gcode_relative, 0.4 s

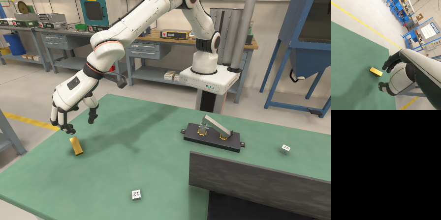R 844 -112 110, -7 -24 -97, 97 -25 -1, 48, tips 21 32 176, 34 101 178, 9 101 178, -14 58 93, -30 56 84. Base. Camera 1060 419 494, -68 -49 -55, -59 81 1

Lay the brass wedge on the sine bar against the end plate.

G91 G1 X29.1 Y-34.8 Z-27.5 A0.2 B-0.1 C-2.7 S48.0
